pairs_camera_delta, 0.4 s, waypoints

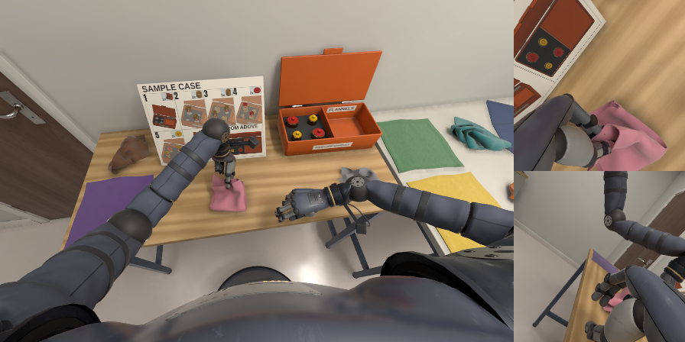R 93 145 623, -50 52 70, -86 -16 -49, 28, tips 15 25 124, 24 69 125, 6 68 125, -10 40 66, -21 39 60. L -98 44 702, -6 94 34, -7 33 -94, 0, tips 15 -37 126, 24 -49 125, 6 -49 126, -11 -43 56, -22 -42 51. Base. Head -8 58. Camera 1525, 0 -53 -85

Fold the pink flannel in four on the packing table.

R: position x=+0 y=+0 z=+0 rotation rx=+0.0 ry=+0.0 rz=+0.0 grip=-1 thumb thumb_x=+0 thumb_y=+0 thumb_z=+0 index index_x=+0 index_y=+0 index_z=+0 middle middle_x=+0 middle_y=+0 middle_z=+0 ring ring_x=+0 ring_y=+0 ring_z=+0 little little_x=+0 little_y=+0 little_z=+0 | L: position x=+1 y=+1 z=+28 rotation rx=-9.0 ry=-1.1 rz=-0.5 thumb thumb_x=+5 thumb_y=-39 thumb_z=-20 index index_x=-5 index_y=+18 index_z=-9 middle middle_x=-2 middle_y=+18 middle_z=-11 ring ring_x=+0 ring_y=+0 ring_z=+0 little little_x=+0 little_y=+0 little_z=+0 | base forward=+0 left=+0 turn_left=+0.0
